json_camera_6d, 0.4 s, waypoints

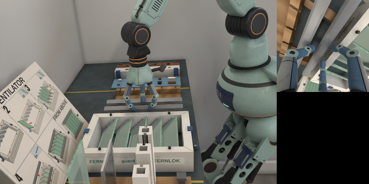R 14 42 1063, 9 90 43, -9 44 -89, 50, tips 0 -33 147, 28 17 146, -29 16 146. Base. Camera 586, -8 -90 -43
{"arm": {"position": [0.014, 0.042, 1.063], "rotation": [0.992, -0.043, -0.116, -0.085, 0.442, -0.893], "gripper": 0.050, "thumb": [0.000, -0.033, 0.147], "index": [0.028, 0.017, 0.146], "middle": [-0.029, 0.016, 0.146]}, "base": [0.000, 0.000, 0.000]}

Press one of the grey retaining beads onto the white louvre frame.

{"arm": {"position": [0.016, 0.054, 1.068], "rotation": [0.992, -0.041, -0.116, -0.086, 0.441, -0.893], "gripper": 0.050, "thumb": [0.000, -0.033, 0.147], "index": [0.028, 0.017, 0.146], "middle": [-0.029, 0.016, 0.146]}, "base": [0.000, 0.000, 0.000]}
